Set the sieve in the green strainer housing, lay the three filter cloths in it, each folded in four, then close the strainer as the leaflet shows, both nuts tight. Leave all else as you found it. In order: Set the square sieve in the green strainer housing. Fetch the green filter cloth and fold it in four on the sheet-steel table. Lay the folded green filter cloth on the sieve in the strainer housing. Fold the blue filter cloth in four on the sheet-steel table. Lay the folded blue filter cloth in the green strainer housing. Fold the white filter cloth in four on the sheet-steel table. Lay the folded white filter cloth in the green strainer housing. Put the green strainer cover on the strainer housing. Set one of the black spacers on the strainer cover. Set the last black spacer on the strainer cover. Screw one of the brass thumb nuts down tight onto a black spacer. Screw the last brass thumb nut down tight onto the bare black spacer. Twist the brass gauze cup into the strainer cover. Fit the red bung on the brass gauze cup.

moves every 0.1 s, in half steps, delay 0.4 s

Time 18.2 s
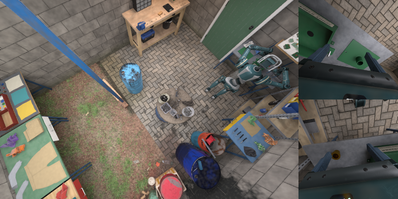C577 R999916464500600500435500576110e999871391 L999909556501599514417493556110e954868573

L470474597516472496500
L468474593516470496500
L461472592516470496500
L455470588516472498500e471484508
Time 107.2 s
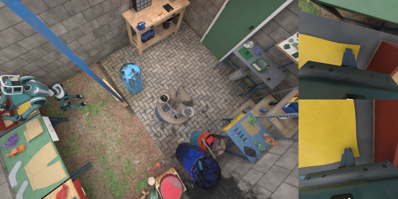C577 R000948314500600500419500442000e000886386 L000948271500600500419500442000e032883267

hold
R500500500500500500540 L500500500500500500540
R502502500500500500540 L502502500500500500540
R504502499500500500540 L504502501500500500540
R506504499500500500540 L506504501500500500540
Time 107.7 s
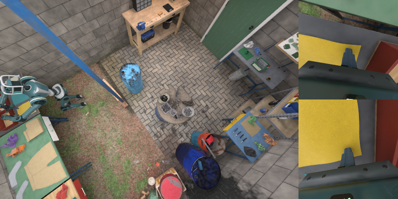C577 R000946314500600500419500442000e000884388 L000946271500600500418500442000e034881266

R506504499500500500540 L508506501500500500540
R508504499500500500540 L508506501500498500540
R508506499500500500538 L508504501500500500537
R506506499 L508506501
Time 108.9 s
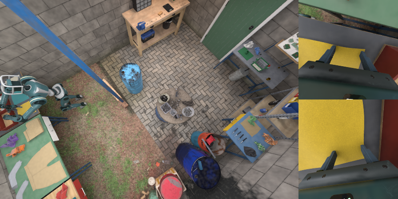C577 R000948314500600500419500442075e000885388 L000948272499600500418500442075e037882264

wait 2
R500502500
R500504500 L500504500
R500508500 L500508500
R500510500 L500510500
R500512500
hold
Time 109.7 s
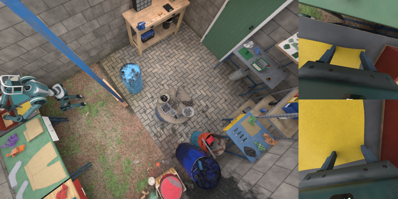C577 R000949314500600500419500442075e000886388 L000949272499600500418500442075e037882264

hold
L500512500
hold
hold
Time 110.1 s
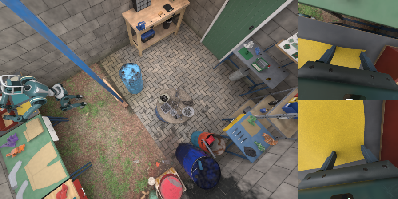C577 R000949314500600500419500442075e000886387 L000949272500600500418500442075e037883264

R500510500500500500460 L500510500500500500460
R500510500498500500460 L500510500500500500460
R500510500498500500460 L500510500500500502460
R498510498500500502460 L498510498500500502460
R498510498500500502460 L496510497500500500460
R496510497498500500460 L496510497500500500460
R496510497498500500465 L498510498500500500464
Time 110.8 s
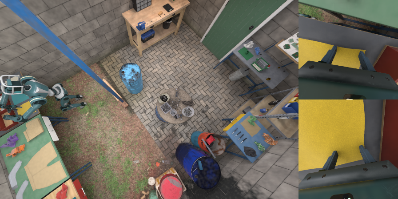C577 R000949314501600500419500442062e000886387 L000949272500600500418500442063e037883264

R496510499
L500510500
hold
hold
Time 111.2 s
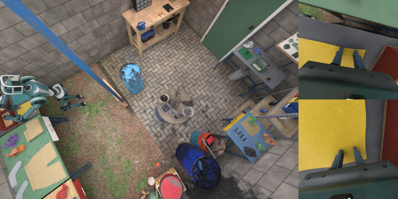C577 R000949314500600500419500442026e000886387 L000949272500600501419500442027e037883264

hold
hold
hold
hold
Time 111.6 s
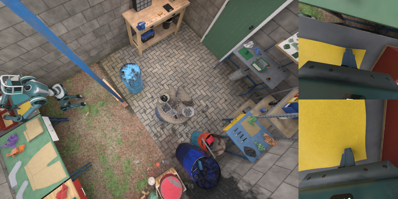C577 R000949314500600500419500442000e000886387 L000949272500600500419500442000e037883264

L498512498
hold
hold
hold
L498510498
hold
hold
L498512498
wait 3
R496488499500500500540 L500488498500500502540
R496462499500498502540 L500460498500500502540
R498426500498498502540 L500424500500498500540
R501406506498496500540 L500404502500496500540e502452502
R503412520500488500540 L498404502501488504540e504448501
R506424533502478500540 L497408504503480506540
R506442548502470500540 L495422509505474507540
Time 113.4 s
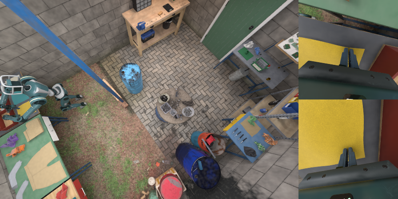C577 R000945314500600500419500442009e000884388 L000945272500600501419500442009e038881263

R507456552500466500540 L495434509507470509540
R507466554500466500540 L495440509507468509540
R507466554500466500540 L495442507505466509540
R507466554500466500538 L493442507505466509538
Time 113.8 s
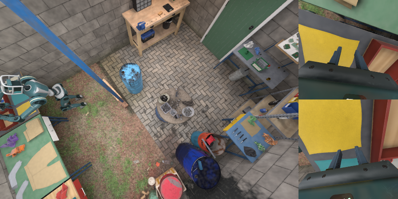C577 R000926318500600500425500434045e000875392 L000924272497600501424499435045e039871263

R509466551502468500500 L495442507507468509500e508468503
R509466551502468500500 L495440507507468509500e510468503
R509466551500466500500 L495440509505468509500
R510466549500466502500 L491442509505468509500
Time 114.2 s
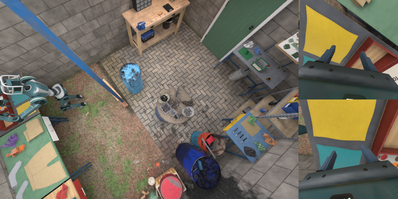C577 R000917330499600499444499417081e000871405 L000910274489599504443497418081e042866263

R511468541500466502500 L489442509506468511500
R517468534501468504500 L483444510504468514500
R520468530501468506500 L475448513502470516500
R520466528501466506500 L468450518500472518500
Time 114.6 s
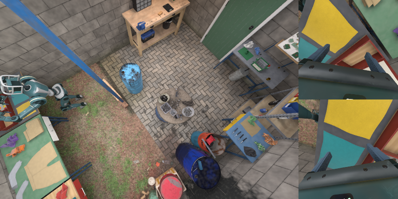C577 R000909341499600499468499405110e000868415 L000896276480598505465498406110e043860264

R517468526499468506500e508474527 L464452519499472520500e494472519
R519468526499468506500e512466531 L462452519497472521500e493470521
R522466527499468506500e510476527 L462452519497474521500e489472524
R521466525499466506500e507484525 L460454519497474523500
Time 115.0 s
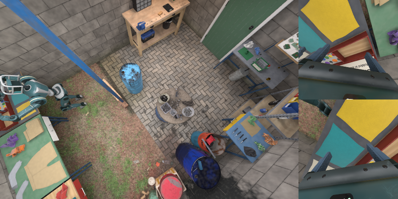C577 R000902350496600498493498400110e000866423 L000884278470595501490498401110e043855266

R519468526499466506500e510482527 L462454519497472523500
R519468526501468508500e514474528 L464452519497472521500
R519468526501468508500e512480529 L464454517497474521500
R519470524499470506500 L466456517496476519500
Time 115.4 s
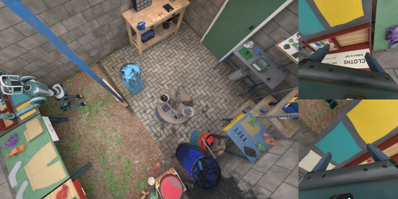C577 R000894356492600496519497402110e000860429 L000873282456589491511496401110e041848271

R517474522499474504500 L470460514498478516500
R512478517501480504500 L477470511498482514500
R507486509500486502500 L485480508499488510500
R505494505500492500500 L492490503
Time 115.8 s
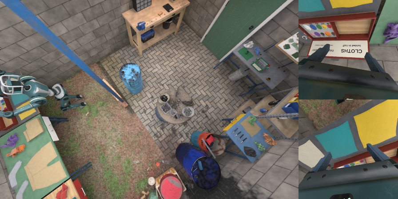C577 R000888361488599493540499409110e000856435 L000864286447582480530497405110e038843277

hold
hold
L500500500
hold
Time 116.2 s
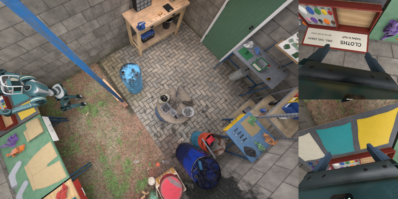C577 R000882365486598490557500418110e000855439 L000855289441575469546500411110e034839283

R500494500 L500494500
R500482500e502480500 L500484500e502482500
R500470498e500466500 L500472500e502466500
R500462500e500460500 L500462500e502460500
R500456500e500458498 L500454500e498460502
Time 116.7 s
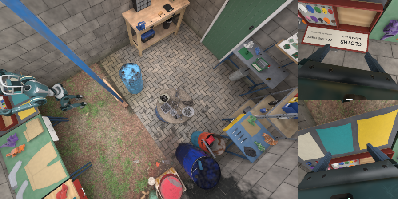C577 R000882365486598489559499419110e000855439 L000855289441574469546500411110e034839284

R500448500e502454498 L500448500e499458504
R500452500e502456498 L500454500e500458502
R500460500e500460500 L500460500e500460500
R500462500e500460500 L500460500e500460500
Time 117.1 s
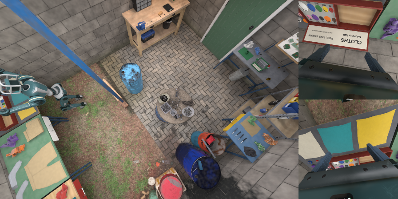C577 R000876365486598489558499419110e000849439 L000849289441574469546500411110e034833284

R500464500e500462500 L500462500e502460498
R500462500e500460500 L500462500e502460498
R500460500e500458500 L500460500e500460498
R500456500e500456498 L500458500e500458500
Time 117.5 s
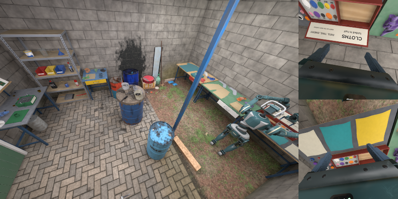C543 R999799477516599507464499593110e999773404 L999772546565574515478500598110e999758575

R500458500e501458502 L500458500e498458501
R500460500e500460500 L500460500e498458501
R500462500e500460500 L500460500e500460500
R500462500e500460500 L500460500e500460500
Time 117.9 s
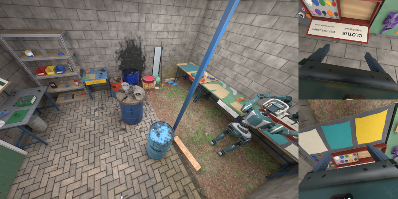C543 R999791477516598507464499593110e999764404 L999764546565574515478500598110e999748575

R500458500e500458500 L500460500e500460500
R500458500e500458500 L500460500e500460500
R500466500e500462500 L500466500e499462503
R500478500e501468497 L500476500e500466506
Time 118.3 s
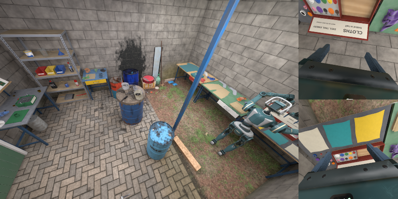C543 R999781477516599507464499593110e999755404 L999754546565574515478500598110e999739575

R500488500 L500488500
hold
hold
hold
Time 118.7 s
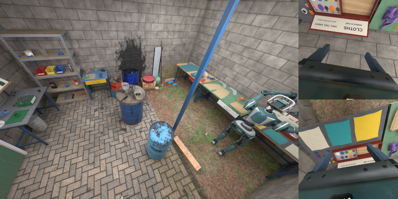C543 R999772477516598507464499593110e999746404 L999745546565574515478500598110e999730576

L500498500
hold
B500501501
B499501505
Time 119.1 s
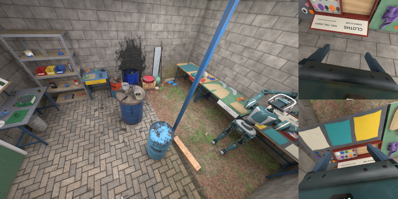C543 R999771477516599507464499593110e999744403 L999744546565574515478500598110e999728576

B498501509
B498502514
R500500500 B497503518
B496504523
B495505527
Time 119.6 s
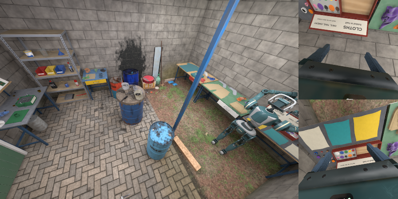C543 R999771478516599507463499593110e999744404 L999744548565574515477500597110e999728577

B494505532
B493506536
B492506540
B492507543
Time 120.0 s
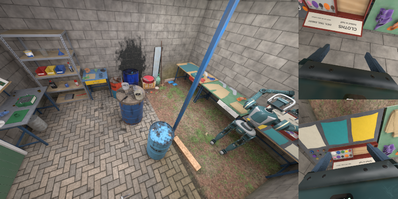C543 R999771484515599508458499591110e999744410 L999744555564574519472500596110e996728580

B491508548
B490508551
B489508555
L499498498502498499500 B489509558
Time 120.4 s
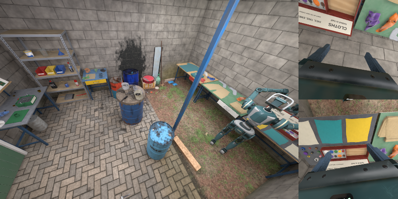C543 R999771497514599509449499586110e999744423 L999744571562574525462500592110e981728585

B488510562
L500500500500500500500 B488510565
L498500501 B487510568
B486511570
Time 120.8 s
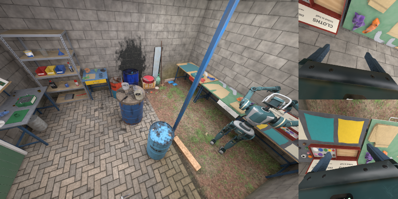C543 R999771514513599511436499577110e999744441 L999744591557574535448500585110e960728589

B486512573
B485512575
B485512577
B485512578
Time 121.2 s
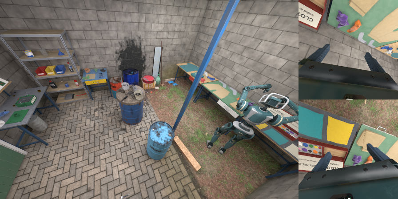C543 R999771537510599514420499560110e999744465 L999744614547574547429500571110e933728590

B484512580
B484512582
B484512583
B484513583
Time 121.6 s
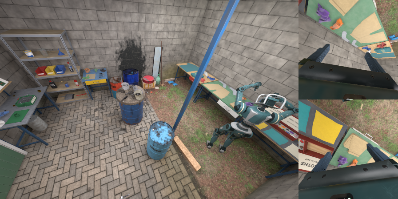C543 R999771555506599516408500540110e999744493 L986744630535574557415500552110e901728584

B483513584
B483513585
B483513585
B484513585
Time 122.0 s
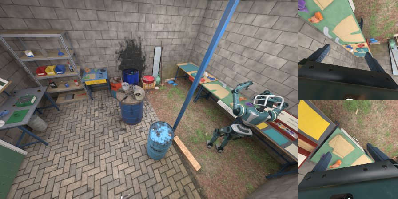C543 R983771569502599517401500515110e999744520 L940744635519574564404500529110e870728569

B484512584
B484512583
B483513583
B484513582
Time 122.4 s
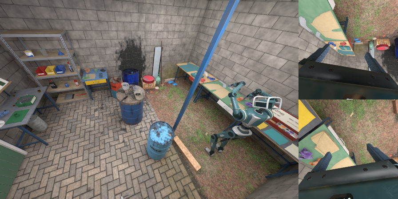C543 R951771575498599517401500489110e999744544 L893744627502574567400500503110e843728546

B484512580
B485512578
B485512577
B485511575
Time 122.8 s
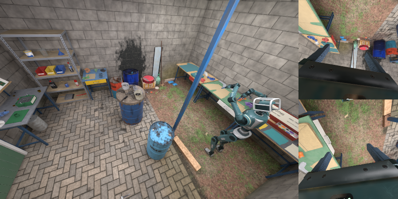C543 R923771574494599516406499466110e996744561 L855744612487574566402500480110e822728517

B486511573
B487511570
B487511568
B487510565
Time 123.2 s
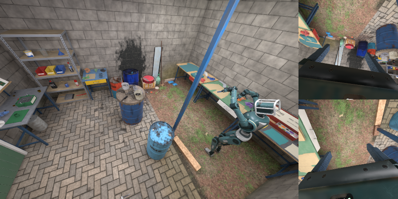C543 R891771564490599514419500442110e968744571 L815744582469574560411500454110e810728486

B488509562
B489509558
B490509554
B490508551
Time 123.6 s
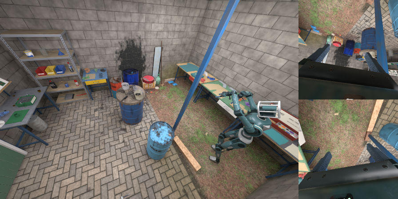C543 R868771550487599511433500426110e942744574 L790744551457574552423500436110e807728456

B491507548
B491507545
B492507540
B493506535
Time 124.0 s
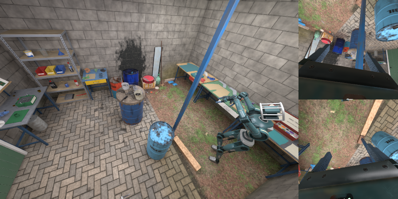C543 R853771535485599509447500415110e920744571 L776744522449574543436500424110e809728431

B495505531
B495504527
B496504523
B497503519
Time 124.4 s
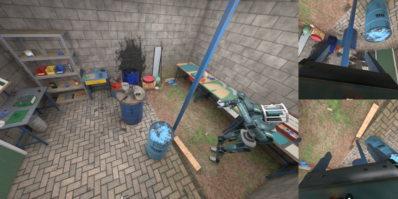C543 R843771522484599507459500409110e904744567 L768744499443574536446500416110e813728412

B497502514
B498501509
B499501505
hold
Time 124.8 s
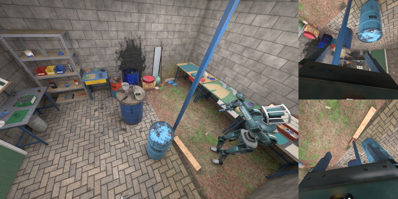C543 R838771514484598505466500406110e894744563 L765744485441574531453500412110e817728401

B500503501
B501506502
B501508504
B501511505
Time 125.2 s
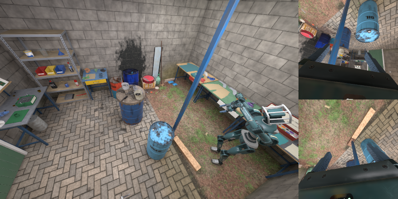C543 R836771512483598505469499405110e891744562 L764744481440574530456500410110e819728397

B502514506
B502517508
B502519509
B502521510
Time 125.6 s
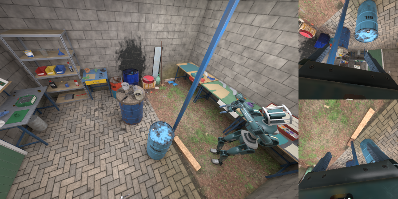C543 R834771509483598505470499405110e889744560 L763744477440574529456500410110e818728395

B503523511
B503526512
B503528512
B503530513
